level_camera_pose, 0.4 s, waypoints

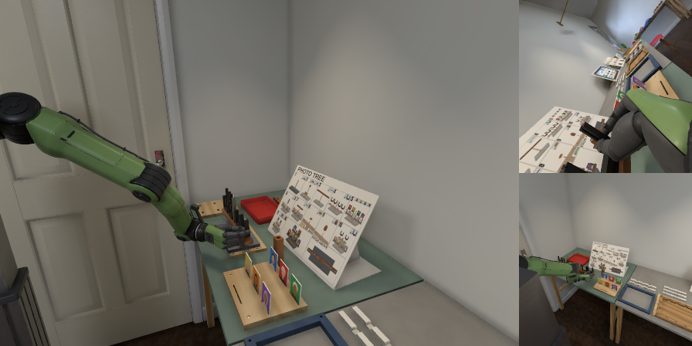R -61 448 846, 96 3 27, 27 0 -96, 0, tips 15 37 124, 16 55 125, 7 44 65, -9 38 59. Base. Camera 558, -1 28 96, 100 3 0
R485612461596503527527500404000t500500500i500500500m500500500r500500500 B500500500

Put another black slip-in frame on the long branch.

R485613462596504527527500404000t501512495i502488496
